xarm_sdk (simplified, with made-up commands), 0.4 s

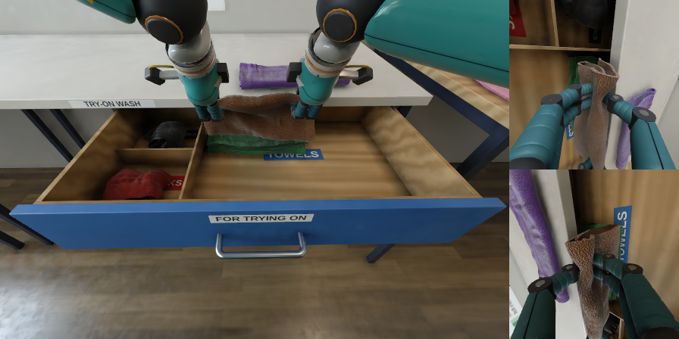R 586 -96 831, 59 1 -81, -81 0 -59, 5, tips 0 -21 146, 12 1 145, -12 1 146. L 584 84 832, 60 0 -80, 80 0 60, 7, tips 0 17 146, 12 -7 146, -12 -7 145. Base. Head 0 46. Camera 189 0 1048, 70 0 -72, 0 -100 0
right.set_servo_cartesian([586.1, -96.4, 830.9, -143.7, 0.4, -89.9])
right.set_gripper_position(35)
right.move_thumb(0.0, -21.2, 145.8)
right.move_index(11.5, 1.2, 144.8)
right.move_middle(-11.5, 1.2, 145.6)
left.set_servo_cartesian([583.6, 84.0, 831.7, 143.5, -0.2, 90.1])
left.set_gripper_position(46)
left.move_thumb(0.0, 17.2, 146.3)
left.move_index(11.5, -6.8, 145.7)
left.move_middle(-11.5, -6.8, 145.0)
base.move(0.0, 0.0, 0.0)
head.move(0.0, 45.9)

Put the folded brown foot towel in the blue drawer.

right.set_servo_cartesian([586.1, -97.1, 789.1, -141.9, 0.2, -90.2])
right.set_gripper_position(0)
right.move_thumb(0.0, 4.5, 134.1)
right.move_index(11.5, -13.4, 136.5)
right.move_middle(-11.5, -16.2, 136.4)
left.set_servo_cartesian([582.8, 84.1, 789.3, 141.7, -0.3, 89.6])
left.set_gripper_position(2)
left.move_thumb(0.0, -9.5, 133.0)
left.move_index(11.5, 11.9, 136.6)
left.move_middle(-11.5, 9.5, 137.2)
head.move(0.0, 45.8)
